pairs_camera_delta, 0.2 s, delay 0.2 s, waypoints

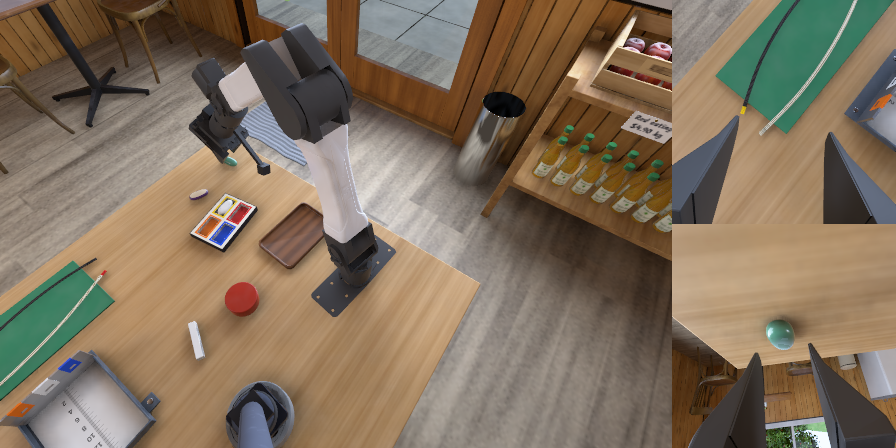R -274 -174 843, -52 18 83, -50 72 -47, 42. L -603 282 422, -7 -6 100, 98 20 9, 75. Camera 633, 0 -55 -83

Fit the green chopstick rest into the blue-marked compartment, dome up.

R: position x=-2 y=+3 z=+7 rotation rx=+0.4 ry=-0.2 rz=-0.5 | L: position x=+0 y=+0 z=+0
